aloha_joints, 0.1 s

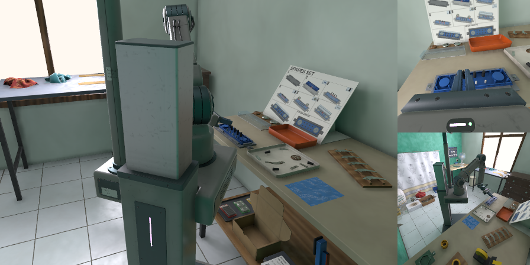R joints -31 49 -7 133 -107 64 5, 506 -20 65, 62 -70 -36, -75 -66 -2, 6. Torso joints 504. Base. Camera -671 -270 533, 87 29 -40, 33 -95 2
[-0.537, 0.856, -0.129, 2.327, -1.875, 1.121, 0.089, 0.05, 0.504, 0.000, 0.000, 0.000]

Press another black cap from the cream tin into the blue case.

[-0.569, 0.951, -0.138, 2.277, -1.872, 1.194, 0.114, 0.04, 0.504, 0.000, 0.000, 0.000]
